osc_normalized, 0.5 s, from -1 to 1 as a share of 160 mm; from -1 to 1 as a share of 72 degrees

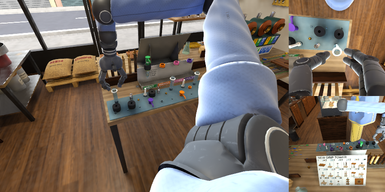R 650 -352 940, 3 5 -100, 42 91 6, 40, tips 0 -32 177, 15 30 178, -15 30 178. Base. Camera 115 -66 1374, 53 -52 -66, -70 -71 0

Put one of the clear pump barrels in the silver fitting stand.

[-0.004, -0.002, -0.267, 0.000, 0.000, 0.000, 0.48, 0.000, 0.000, 0.000, 0.000, 0.000, 0.000, 0.000, 0.000, 0.000, 0.000, 0.000, 0.000]
